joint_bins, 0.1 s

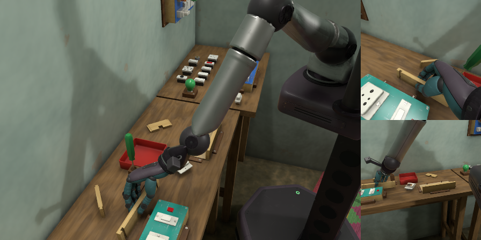R joints -74 63 2 78 57 -19 -8, 274 673 38, -14 45 -88, 88 47 10, 7, tips 16 37 124, 21 61 126, 4 57 126, -13 54 122, -28 55 109. Torso joints 703. Camera -138 954 682, 54 -60 -60, -75 -66 -2

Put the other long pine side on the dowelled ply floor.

133 117 134 140 120 126 135 0 128 128 128 128 128 128 128 128 128 128 128 128 128 128 128 128
